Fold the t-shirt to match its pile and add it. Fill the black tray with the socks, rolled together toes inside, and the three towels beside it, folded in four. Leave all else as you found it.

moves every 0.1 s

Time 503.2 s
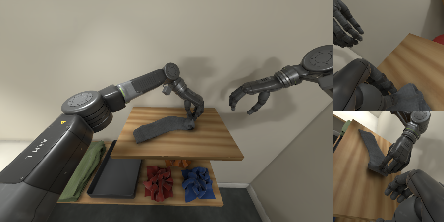C535 R574563340488599505407487535044t515517625i521577625m504576626r488577622l472579609e626555269 L530581350510599497405511528000t516462626i522446627m503447626r487453621l473451609e443547313 E500535

hold
L497497499500500499500
L496494500499500497500
L494490501498500495500
L493489501498501493500
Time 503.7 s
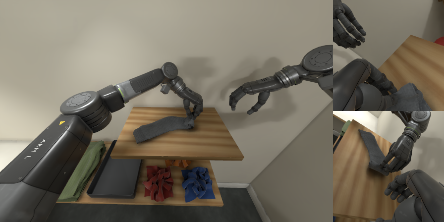C535 R574563340488599505407487535044t515517625i521577625m504576626r488577622l472579609e626555269 L529579351514599496405514528000t516462626i522446627m503447626r487453621l473451609e442547314 E500535

L492489500498501492500
L491490500498500492500e490502501
L490490501498500493500
L490491501498500492500
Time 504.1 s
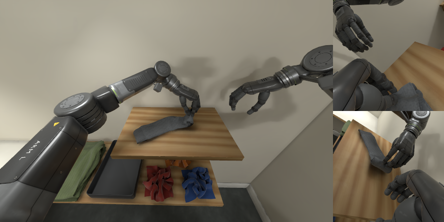C535 R574563340488599505407487535044t515517625i521577625m504576626r488577622l472579609e626555269 L526575351524597493407525528000t516462626i522446627m503447626r487453621l473451609e437548313 E500535

L489492501497500492500
L489492502497500492500
L489493502498500493500
L490495501498500494500
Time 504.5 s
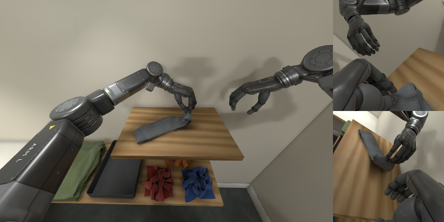C535 R574563340488599505407487535044t515517625i521577625m504576626r488577622l472579609e626555269 L523572352533594490410534527000t516461626i522446627m503447626r487453621l473451609e433552313 E500535

L492496500499500495500
L494497500499500496500
L496498499
hold
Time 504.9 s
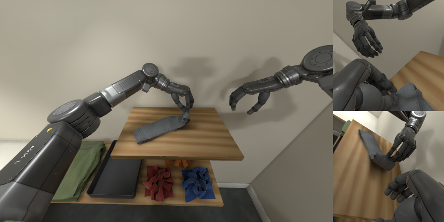C535 R574563340488599505407487535044t515517625i521577625m504576626r488577622l472579609e626555269 L521571353539591488412541526000t516461626i522446627m503447626r487453621l473451609e431554313 E500535

hold
L499499499
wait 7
L496499499500500499500
L494499500
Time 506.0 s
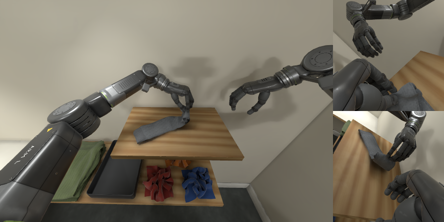C535 R574563340488599505407487535044t515517625i521577625m504576626r488577622l472579609e626555269 L521571353539591488413541526000t516461626i522446627m503447626r487453621l473451609e430554313 E500535

L491500501500499498500
L490500501500499497500
L489501501499499496500
L489501501
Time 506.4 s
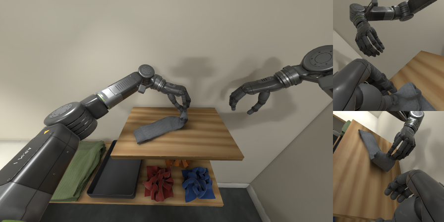C535 R574563340488599505407487535044t515517625i521577625m504576626r488577622l472579609e626555269 L518572354542590488413543525000t516461626i522446627m503447626r487453621l473451609e427556313 E500535

L489501501499500497500
L490501501499500497500
L490502501499499497500
L489503501500499497500
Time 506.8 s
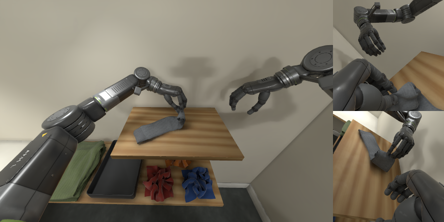C535 R574563340488599505407487535044t515517625i521577625m504576626r488577622l472579609e626555269 L514573355546588487415548524000t516461625i522446627m503447626r487453621l473451609e425558312 E500535

L489503501500499497500
L490504501499499497500
L491504500499499497500e494504498
L493504500499500497500
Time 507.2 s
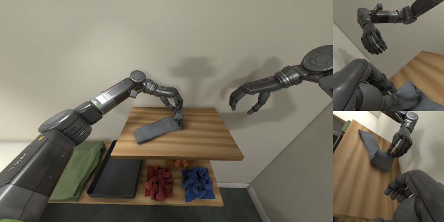C535 R574563340488599505407487535044t515517625i521577625m504576626r488577622l472579609e626555269 L511574356549586487417551522000t516461625i522446627m503447626r487453621l473451609e421561311 E500535

L495502500500500498500
L496502500
L497500499
hold
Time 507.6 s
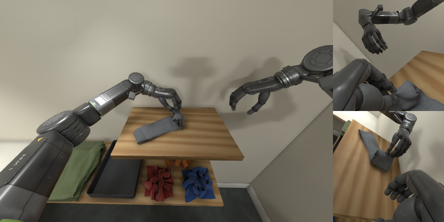C535 R574563340488599505407487535044t515517625i521577625m504576626r488577622l472579609e626555269 L510576356551585487418553522000t516461625i522446627m503447626r487453621l473451609e420562311 E500535

hold
hold
L499501498500500499500
L500502498
L501504498499500498500
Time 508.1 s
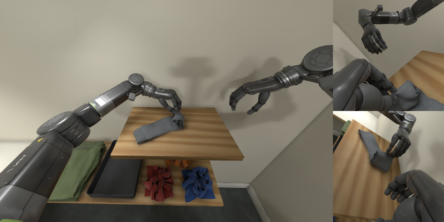C535 R574563340488599505407487535044t515517625i521577625m504576626r488577622l472579609e626555269 L510576356552585487418553522000t516461625i522446627m503447626r487453621l473451609e420563311 E500535

L502505498
L502506498499500498500
L501505498
L500506497500499498500
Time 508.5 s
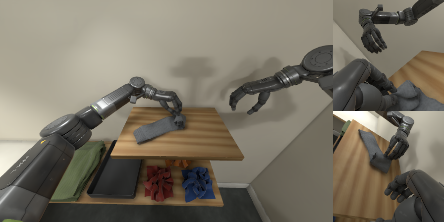C535 R574563340488599505407487535044t515517625i521577625m504576626r488577622l472579609e626555269 L511579356553583486419555521000t516461625i522446627m503447626r487453621l473451609e420565311 E500535

L500506497
L500506498
L500506499
L500506499
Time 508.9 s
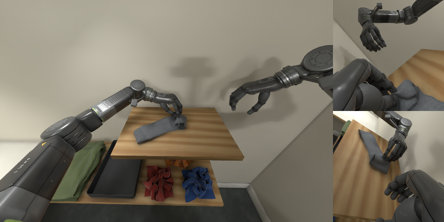C535 R574563340488599505407487535044t515517625i521577625m504576626r488577622l472579609e626555269 L511582355554583486420556521000t516461625i522446627m503447626r487453621l473451609e420568310 E500535

L500506498
L500505498
L499505499
L498504499
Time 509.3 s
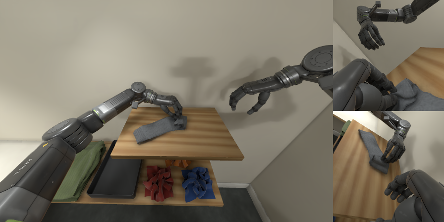C535 R574563340488599505407487535044t515517625i521577625m504576626r488577622l472579609e626555269 L512584355554583486420556521000t516461625i522446627m503447626r487453621l473451609e420569310 E500535

hold
L499501498
hold
Lt501475490
L499499499
hold
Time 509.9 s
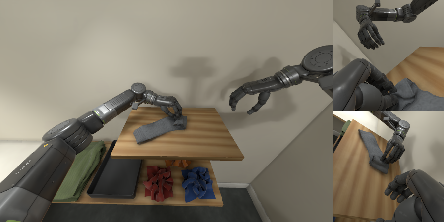C535 R574563340488599505407487535044t515517625i521577625m504576626r488577622l472579609e626555269 L512585355554583486420556521000t516461625i522446627m503447626r487453621l473451609e420570310 E500535

L498499499
L497499499
L495499500
L493499501
L492499501500499500500
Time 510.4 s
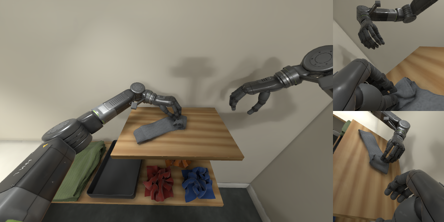C535 R574563340488599505407487535044t515517625i521577625m504576626r488577622l472579609e626555269 L511585356554583486420556521000t516461625i522446627m503447626r487453621l473451609e420570310 E500535

L492499501
L492499500500499500500e495496499
L493500500500498501500
L493500500
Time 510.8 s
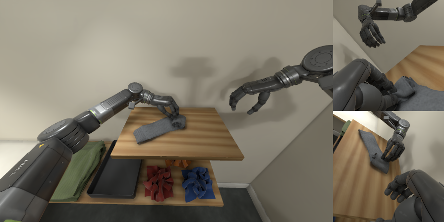C535 R574563340488599505407487535044t515517625i521577625m504576626r488577622l472579609e626555269 L508585356554583487419556519000t516461625i522446627m503447626r487453621l473451609e417569309 E500535

L494501499500498501500
L495501499
L496501499500499500500
hold
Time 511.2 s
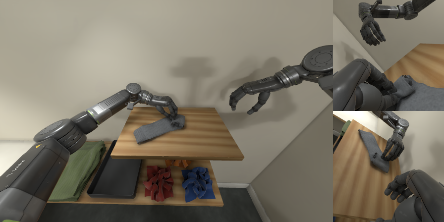C535 R574563340488599505407487535044t515517625i521577625m504576626r488577622l472579609e626555269 L506586357554584488418555517000t516461625i522446627m503447626r487453621l473451609e416569309 E500535

L498500499
hold
hold
hold
L499498499502499506500t501479491i498513495m501505497r500498501l499498500
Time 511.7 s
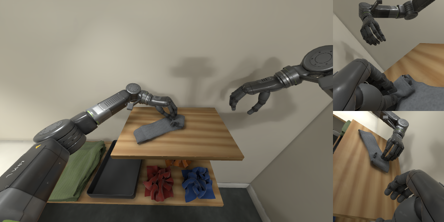C535 R574563340488599505407487535044t515517625i521577625m504576626r488577622l472579609e626555269 L506586357553584488418555517000t516461625i522446627m503447626r487453621l473451609e415569309 E500535

L499498499503499512500t500493496i499501498m501496499r499489501l498490501
L499496498504500515500t499510499i499488499m501485500r500484501l498483501
L499497498503500515500t499516499i499484499m501488499r500483500l500480500
L500497499503500514500t499519500i499483499m500485500r501490499l501487499
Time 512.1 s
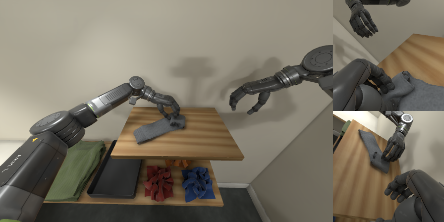C535 R574563340488599505407487535044t515517625i521577625m504576626r488577622l472579609e626555269 L505586357536593493409536519022t515471624i521434626m504434625r487436622l471432610e417562310 E500535

L500498499503500514500t499511500i500491500m500493500r501491499l502492499
L499497499504500515500t500503500i500498500r500494500l501496499
L499496499504500515500r500495500e514475504
L500495498503501515500
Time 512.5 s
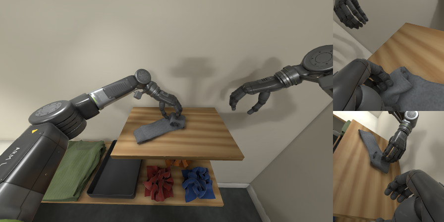C535 R574563340488599505407487535044t515517625i521577625m504576626r488577622l472579609e626555269 L505585357516599497403516520034t515477624i521429625m504429625r487429622l473427609e421553311 E500535

L500495498503501515500
L502492498504501515500
L502491499504501514500
L504488498503501514500
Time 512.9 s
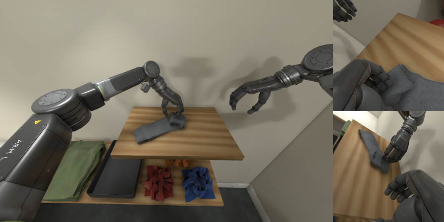C535 R574562340488599505407487535044t515517625i521577625m504576626r488577622l472579609e626555269 L505583357496600501403496522033t515477624i521429625m504429625r487428621l472427609e428544312 E500535

L506486498503501514500
L508488497503501512500
L509491497502501509500
L510493497502501506500
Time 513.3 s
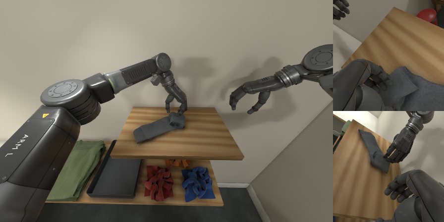C535 R574562340488599505407487535044t515517625i521577625m504576626r488577622l472579609e626555269 L508578357481598505405480523033t515477624i521429625m504429625r487428621l472427609e438538312 E500535

L511495496501501504500
L513496495501501502500
L515497495501501502500e520494499
L518497495501501502500
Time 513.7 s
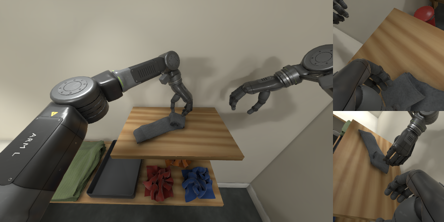C535 R574562340488599505407487535044t515517625i521577625m504576626r488577622l472579609e626555269 L513578356477597506406477524033t515477624i521429625m504429625r487428621l472427609e445536311 E500535

L519497494501501502500
L512499495
hold
hold
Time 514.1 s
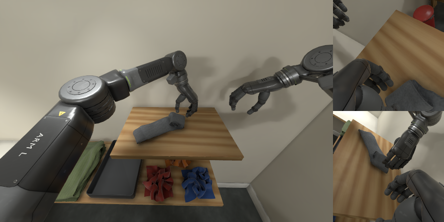C535 R574563340488599505407487535044t515517625i521577625m504576626r488577622l472579609e626555269 L518577355476597507406475525033t515477624i521429625m504429625r487428621l472427609e450535311 E500535

L498499499500500500500
hold
hold
hold
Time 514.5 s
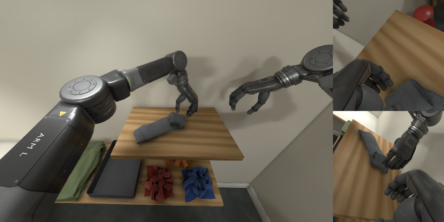C535 R574563340488599505407487535044t515517625i521577625m504576626r488577622l472579609e626555269 L518577355475597507407474525033t515477624i521429625m504429625r487428621l472427609e450535311 E500535

hold
L498503498
L498507498500500499500
L498510498499500498500
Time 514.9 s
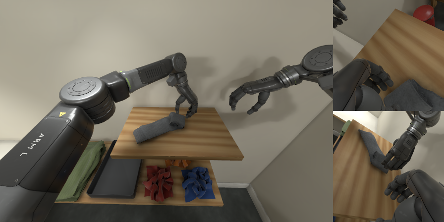C535 R574563340488599505407487535044t515517625i521577625m504576626r488577622l472579609e626555269 L518579355476597507406475525033t515477624i521429625m504429625r487428621l472427609e449536311 E500535

L499510498
L499510498
L499510498500499499500
L499510498500499498500
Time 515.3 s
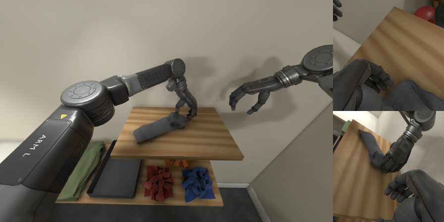C535 R574563340488599505407487535044t515517625i521577625m504576626r488577622l472579609e626555269 L518583354477597506406476524033t515477624i521429625m504429625r487428621l472427609e448539312 E500535

L499510499
L499510499500500498500
L499509498
L499506498
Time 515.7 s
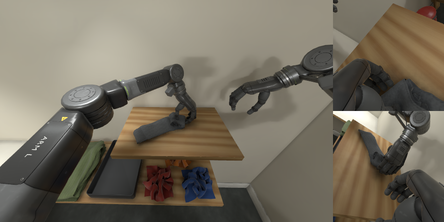C535 R574563340488599505407487535044t515517625i521577625m504576626r488577622l472579609e626555269 L518588354479598505405479524033t515477624i521429625m504429625r487428621l472427609e446542313 E500535

hold
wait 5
L498500499t499500500
hold
L498501499
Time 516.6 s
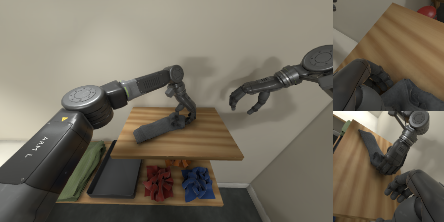C535 R574563340488599505407487535044t515517625i521577625m504576626r488577622l472579609e626555269 L518589354479598506405479524033t515477624i521429625m504429625r487428621l472427609e446542313 E500535

hold
hold
Lt500499501
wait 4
L497500499500501500500t500494499i500503500m500503500r500502500l500503500
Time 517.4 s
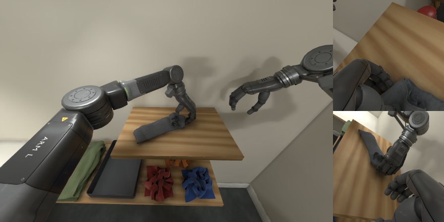C535 R574563340488599505407487535044t515517625i521577625m504576626r488577622l472579609e626555269 L518589354479598506405479524033t515477625i521429625m504429625r487429621l472427609e446543313 E500535

L496500500t500492499i500505500m500505500r500505500l500505500
L495500500500500501500i500505500m500505500l500505500
L495500500500500502500t500495500i500506500m500505500r500505500l500505500
L495500500t500496500i500506500m500505500r500505500l500505500
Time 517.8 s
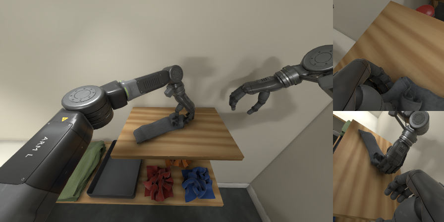C535 R574563340488599505407487535044t515517625i521577625m504576626r488577622l472579609e626555269 L517589355478597506406477525019t515469624i521436626m504435626r487434621l472433609e446542313 E500535

L496500500500501501500t500496500i500506500m500505500r500505500l500505500
L495500500t500496500i500506500m500506500r500505500l500505500
L495501500500500501500t500495500i500506500m500506500r500505500l500505500
L495501500t500495500i500507500m500506500r500505500l500505500
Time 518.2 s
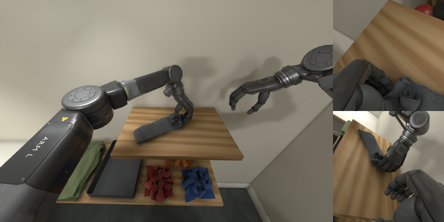C535 R574563340488599505407487535044t515517625i521577625m504576626r488577622l472579609e626555269 L516589355476597506406476525008t515465625i521442626m504441626r487441622l472439609e446542313 E500535

L495501500t500495500i500507500m500506500r500505500l500505500
L495501500t500494499i500508499m500506499r500505500l500505500
L495501500501500501500t500493499i500509498m500507499r500505500l500505500
Lt500497499i500508498m500507499r500505500l501505500
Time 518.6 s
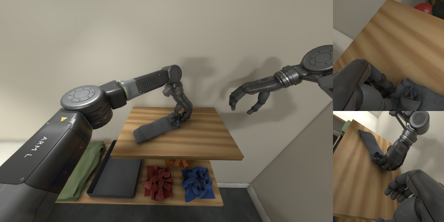C535 R574563340488599505407487535044t515517625i521577625m504576626r488577622l472579609e626555269 L515589356476597506407475525005t515465626i522446627m504445626r487446622l472445609e445542313 E500535

L497501499i499504499m500507499r500505500l501505500
Lt501492498i499505498m500503498r500506500l500505500
Lt501484495i499508497m501504497
Lt502476492i499512495m501505496l500502500
